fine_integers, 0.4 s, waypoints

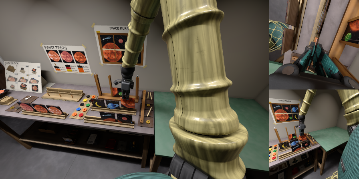R 620 -361 153, 7 8 -99, 69 -72 -1, 7. Base. Head -38 37. Camera 119 -54 661, 63 -49 -60, -62 -79 0
61989,-36115,15254,-28676,-11519,-1435,665,0,0,0,-6635,6464

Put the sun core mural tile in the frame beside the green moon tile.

63596,-35478,24501,-28680,-11536,-1397,48,9,1,1,-6632,6462
